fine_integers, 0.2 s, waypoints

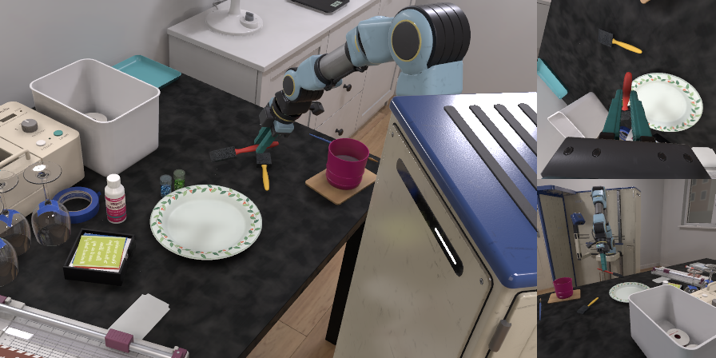R 357 -623 180, 24 -39 -89, -5 91 -41, 13. Camera 640 564 1032, -20 -76 -62, -98 19 8
35650,-62255,17977,-1451,28505,-6089,1293

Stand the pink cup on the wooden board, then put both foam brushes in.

31390,-63582,19648,-2251,29832,-7086,0
